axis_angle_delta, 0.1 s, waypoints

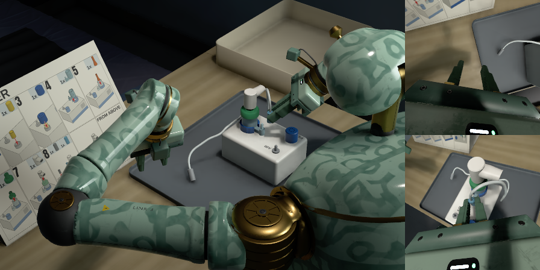R 543 -78 141, 42 57 -70, 81 -59 0, 13. L 529 241 145, 33 -5 -94, -14 -99 0, 40. Base. Camera -492 668 1053, 70 -38 -61, -49 -87 -2

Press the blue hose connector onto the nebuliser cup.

right position: 0.7 0.8 -0.1; rotation: 0.14 -0.80 -0.58 0.3; gripper: 0.0
left position: 0.0 0.0 0.0
base: 0.0 0.0 -0.1
